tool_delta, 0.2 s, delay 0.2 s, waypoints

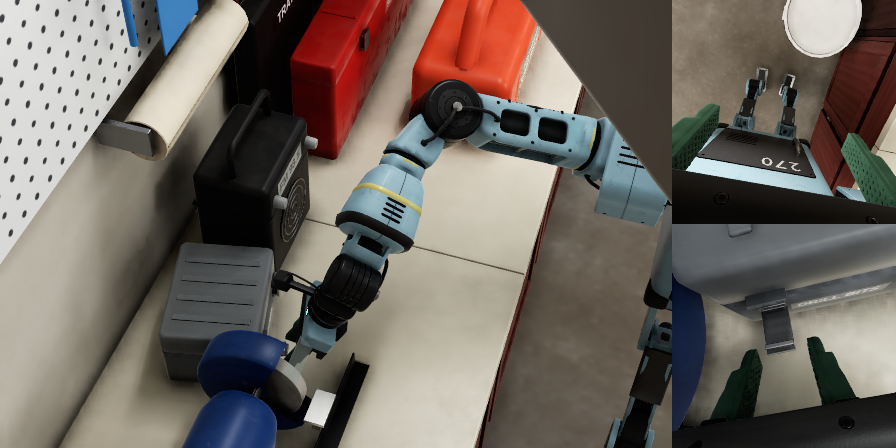R -87 1468 1024, -47 88 4, 9 0 100, 42. L 616 1164 917, 0 100 0, -95 0 33, 110. Camera 1533, -1 75 66, 100 1 0

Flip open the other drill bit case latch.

R513522469500499500500 L500500500
